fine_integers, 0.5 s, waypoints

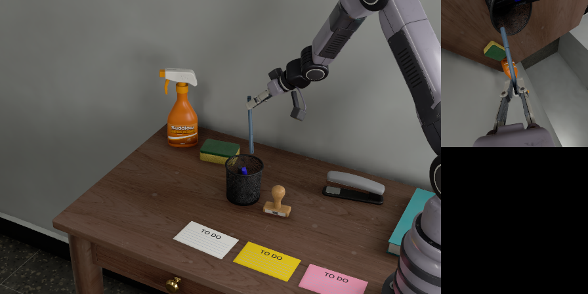R 531 185 231, 55 45 -70, -48 86 18, 8. Camera -758 697 972, 80 -27 -53, -31 -95 2
53094,18538,23063,-5150,23432,4589,770

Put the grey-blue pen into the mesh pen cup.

51555,18615,18263,-5100,23451,4770,0
